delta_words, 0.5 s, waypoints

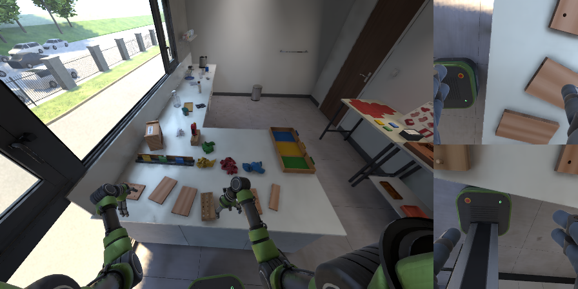R 69 843 326, 9 99 -12, 96 -6 27, 106, tips 0 -62 145, 12 61 147, -12 61 147. L -511 842 391, 0 100 -1, 1 1 100, 126, tips 0 75 145, 12 -74 147, -12 -74 147. Base. Head -6 43. Camera 1856, 0 69 73, 100 0 0

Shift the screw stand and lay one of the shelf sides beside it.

R right 1 tipaway 0t500500500 L right 1 tipaway 0 B570592433
